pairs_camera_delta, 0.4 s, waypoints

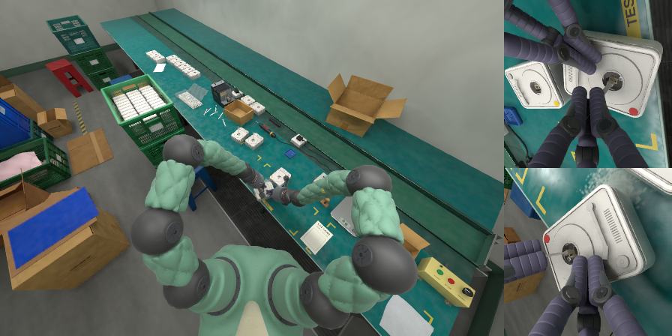R 95 139 986, -50 0 87, 86 -11 49, 2. L 66 104 964, 44 38 81, -57 82 -7, 4. Camera 1709, 0 -56 -83

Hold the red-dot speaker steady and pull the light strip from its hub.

R: position x=+0 y=+7 z=+9 rotation rx=-0.9 ry=+0.7 rz=-0.1 grip=-2 | L: position x=+0 y=-13 z=-19 rotation rx=+0.0 ry=+0.1 rz=+0.0 grip=-4
